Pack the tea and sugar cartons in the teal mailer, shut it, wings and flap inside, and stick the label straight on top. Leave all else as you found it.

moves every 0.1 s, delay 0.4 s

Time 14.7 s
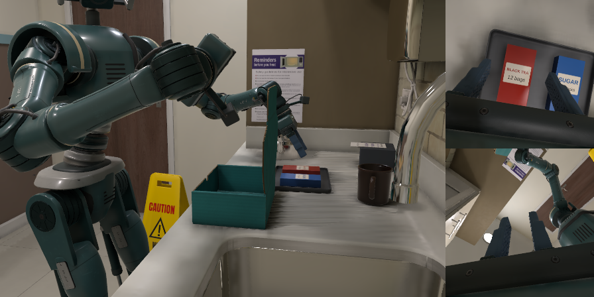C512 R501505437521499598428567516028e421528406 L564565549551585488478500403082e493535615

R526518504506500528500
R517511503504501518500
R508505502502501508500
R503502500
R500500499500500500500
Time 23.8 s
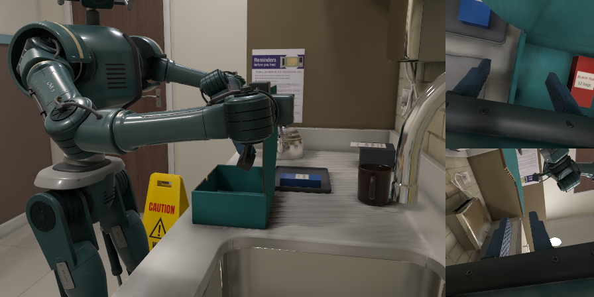C512 R521519441522500598402500522028e439525413 L519559513542590489476500403082e508517593

L534501530501500506500
L545502518502500507500
L551502507502501508500
L551502499502501507500
L544505487502500506500
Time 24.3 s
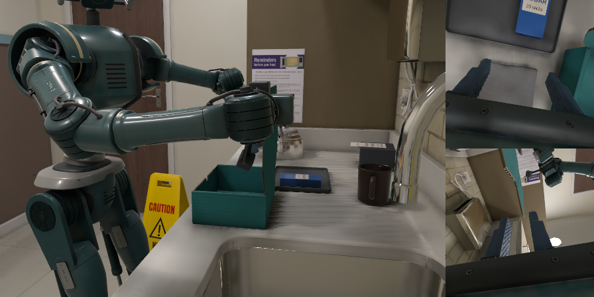C512 R521519441522500598402500522028e439525413 L530560537535593491476500403082e501514616

L538509475502500504500
L532511465501501503500
L526512463501500502500
L518510469501500501500
L512507479
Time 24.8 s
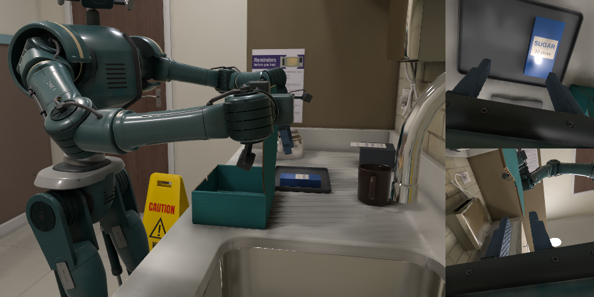C512 R521519441522500598402500522028e439525413 L554562534522597494475500403082e506513603

L506503490500500500500
L502500496
hold
hold
L500507501
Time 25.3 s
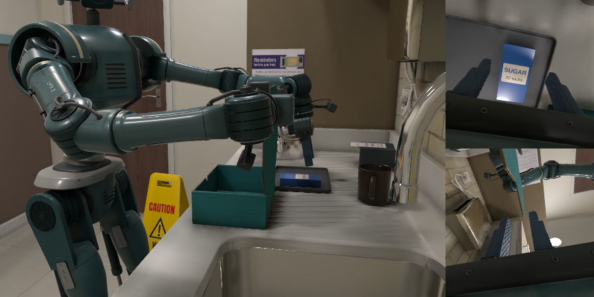C512 R521519441522500598402500522028e439525413 L563566521519598495475500403082e509513585

L501514502500499500500
L502523503500498500500
L502527502500497500500
L501528502
L500524501
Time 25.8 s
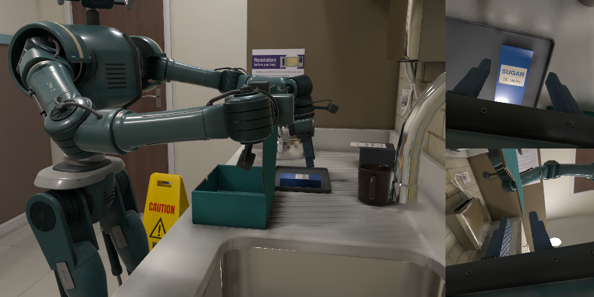C512 R521519441522500598402500522028e439525413 L563569521519598495475500403082e509514585

L500517501
L499512500
L500506500
hold
hold
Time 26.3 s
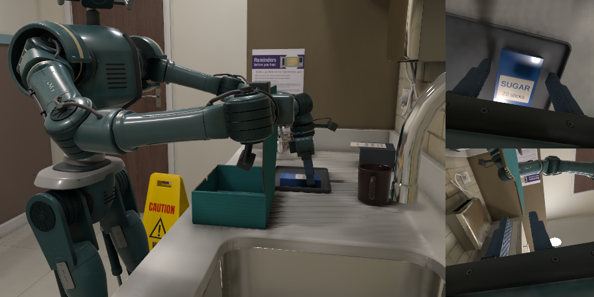C512 R521519441522500598402500522028e439525413 L563581522519598496478500402082e507520583

L500500500500500500466
hold
hold
hold
hold
hold
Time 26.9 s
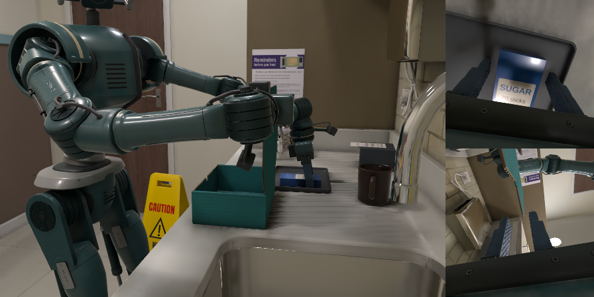C512 R521519441522500598402500522028e439525413 L563583522519598495478500403078e507520583

hold
hold
L500494500
L500487500
L500476501
L498468503500500499500
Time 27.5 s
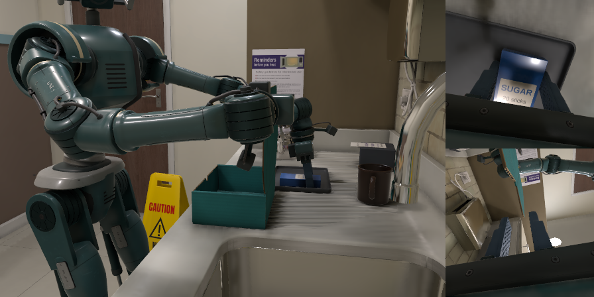C512 R521519441522500598402500522028e439525413 L563583522519598496478500403056e507520583

L493463511500500498500
L486464520499500497500
L479465530499500496500
L474468534499500495500e492486551
L467474531499500495500
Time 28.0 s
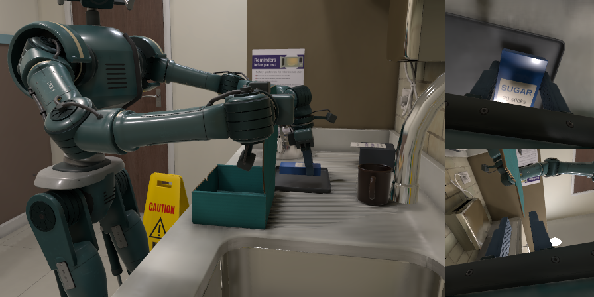C512 R521519441522500598402500522028e439525413 L562570524521598496478500403056e508515588

L460481522499500495500
L452489511498500494500
L446495502498500494500
L446499493499500494500
L450500486499500495500
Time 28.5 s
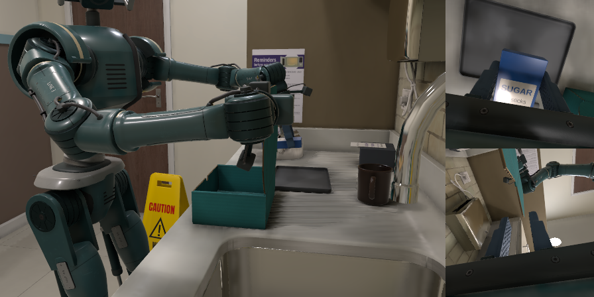C512 R521519441522500598402500522028e439525413 L548555538531595493478500403056e504509612

L464501473499500496500
L478501460499500497500
L488502448500500498500
L495502443500500498500e514502440
L498501441e510499440
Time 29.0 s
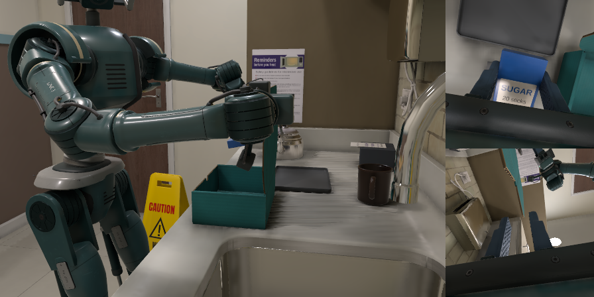C512 R521519441522500598402500522028e439525413 L523554534541591490478500402056e503512614

L498500441499500498500
L498500442
L499500448499501498500
L499501460499501498500
L499500472
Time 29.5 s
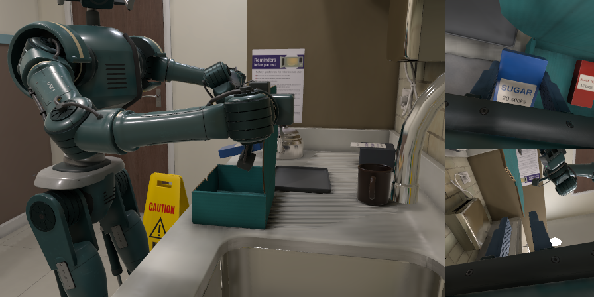C512 R521519441522500598402500522028e439525413 L519554505544589491478500402056e509513584

L500500487
hold
L500500500
hold
L500501500
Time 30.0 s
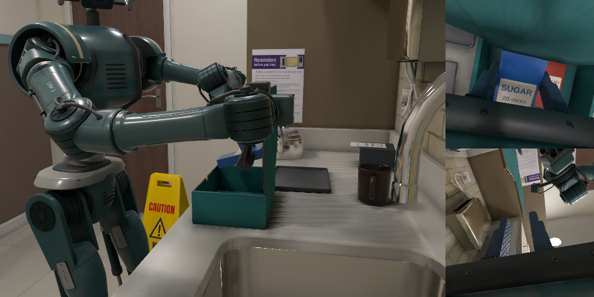C512 R521519441522500598402500522028e439525413 L519555487546588490478500403056e507513566

L500506500
L500514500
L500525500
L500533500
L500534500
L500532500
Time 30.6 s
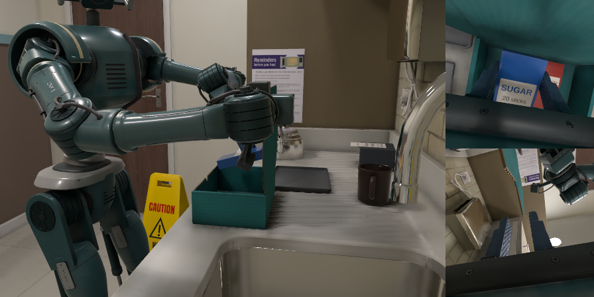C512 R521519441522500598402500522028e439525413 L519556487546588489478500403056e507514567

L500527500
L499522501
L500519500
L500517500
L499514500
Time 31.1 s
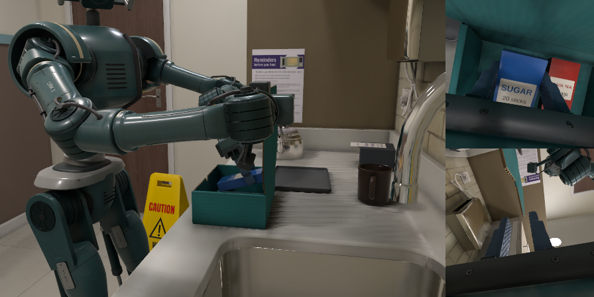C512 R521519441522500598402500522028e439525413 L519573487546588490478500403056e504522567

L499510500500500499514
L499507501
hold
hold
hold
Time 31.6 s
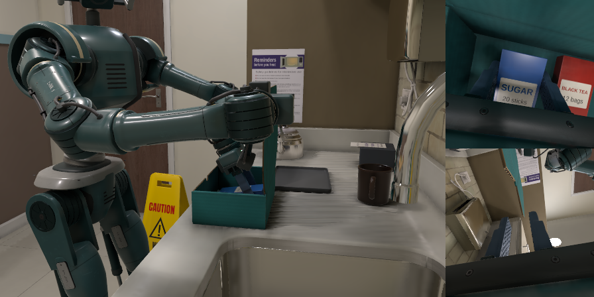C512 R521519441522500598402500522028e439525413 L519580487545589489478499403057e503526567

hold
L499493500
L497484500
L495470501
L493460502
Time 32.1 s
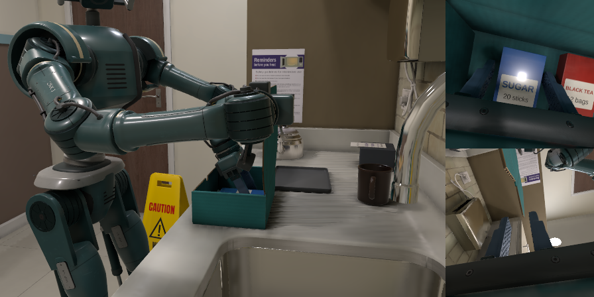C512 R521519441522500598402500522028e439525413 L519582487546588489478500403071e503526567

R500499504500500501500 L493456507500503500500
R500498508500500502500 L494457514500507500460
R501498515500500503500 L498463526499514499460
R501497519501500503500 L501469536499521498460
R503498520 L503474544499526498467
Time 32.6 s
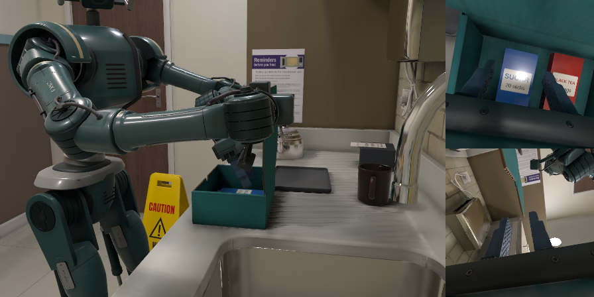C512 R521519441522500598402500522028e438525413 L516566488546588488476500403071e506519568

R503499518 L504476546499528497500e496483572
R503500514 L506478543499529497500e489483573
R502500510500500500472e501504503 L509480537499529497500e484484564
Re501504502 L516484527500530496500
L521488519502531495500
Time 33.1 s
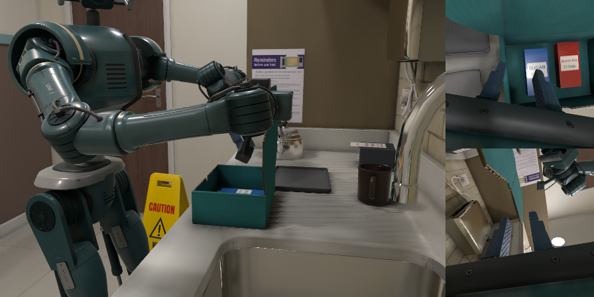C512 R522518450522500598403496522028e437527413 L516550507542586470442500419032e508510597

L526489513503532494500
L527491510503532493500
L527492510502531493500
L523493509502529494500
L518494507502523495500
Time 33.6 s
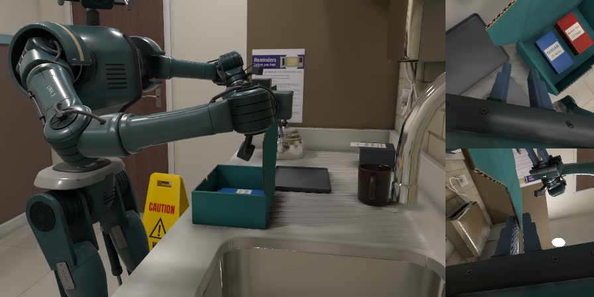C512 R522518452522500598403496522003e437529414 L525542520527584453408507461026e501504620

L512497504501515497500
L506498502501507498500
hold
hold
L500500500500500500500
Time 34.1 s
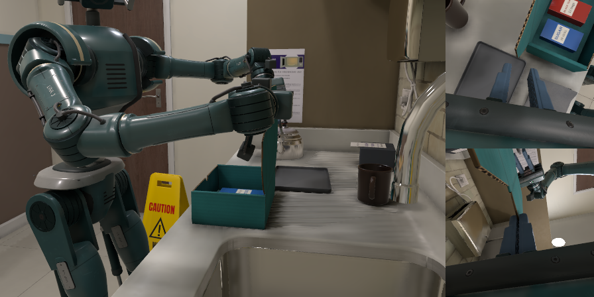C512 R522518452522500597403496522002e437529414 L536538524512584447401516504026e500504622

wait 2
R496500501498500494500
R492501502496500486500
R485503503494500475500
R480504505492500466500
R477507505490501459500
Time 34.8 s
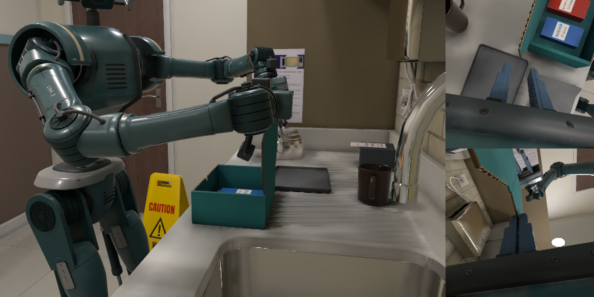C512 R522518452522500598403497522002e437529414 L536538524511584447402517506026e500504622

R477509505489501456500
R479511505489501455500
R480513505488501455500
R482515504489501455500e484519507
R484516503489501455500e487520510
